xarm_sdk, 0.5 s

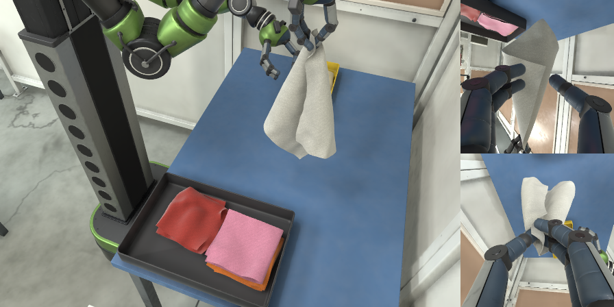R 589 -40 478, 17 8 -98, -98 8 -17, 0, tips 0 -3 146, 12 4 146, -12 5 148. L 498 125 264, 52 -71 -47, 81 59 0, 31, tips 0 25 145, 12 -23 147, -12 -23 147. Base. Camera 689 -718 892, -25 60 -75, 92 39 0
right.set_servo_cartesian([588.8, -40.1, 477.8, -170.4, 5.4, -93.5])
right.set_gripper_position(0)
right.move_thumb(0.0, -3.1, 146.0)
right.move_index(11.5, 4.4, 146.3)
right.move_middle(-11.5, 5.2, 148.2)
left.set_servo_cartesian([497.7, 125.2, 263.8, -179.6, 62.0, 126.6])
left.set_gripper_position(208)
left.move_thumb(0.0, 24.6, 145.3)
left.move_index(11.5, -23.5, 146.7)
left.move_middle(-11.5, -23.3, 146.8)
base.move(0.0, 0.0, 0.0)

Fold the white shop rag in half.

right.set_servo_cartesian([584.9, -37.2, 477.2, -170.5, 5.4, -91.5])
right.set_gripper_position(1)
right.move_thumb(0.0, 21.0, 131.2)
right.move_index(11.5, -12.9, 137.8)
right.move_middle(-11.5, -15.6, 137.3)
left.set_servo_cartesian([506.9, 132.2, 265.3, -180.6, 62.1, 125.0])
left.set_gripper_position(383)
left.move_thumb(0.0, 37.6, 145.3)
left.move_index(11.5, -36.5, 146.7)
left.move_middle(-11.5, -36.2, 146.8)
base.move(0.1, 0.1, 0.0)
